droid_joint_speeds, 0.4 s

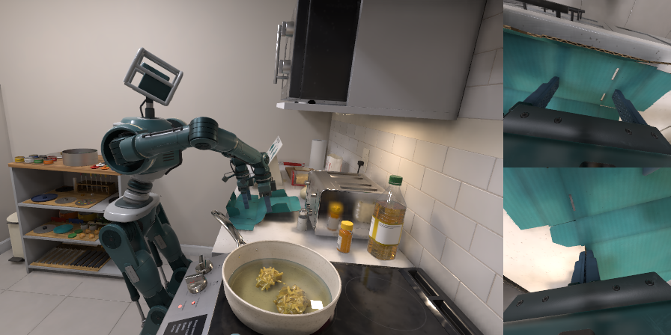R joints 109 17 -124 84 -81 58 -117, 560 -84 54, 25 0 -97, -1 100 0, 1. L joints 73 29 -83 107 -118 89 -104, 461 73 15, 25 -1 -97, 1 100 -1, 99. Torso joints 426. Base. Camera 537 -1083 470, -6 97 -24, 100 7 6

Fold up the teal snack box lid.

[0.20, 0.19, -0.11, 0.96, -1.31, -0.11, 1.33, 1.00, 0.00, 0.00, 0.00, 0.00, 0.00, 0.00, 0.00, 0.09, -0.001, 0.000, 0.000, 0.000]
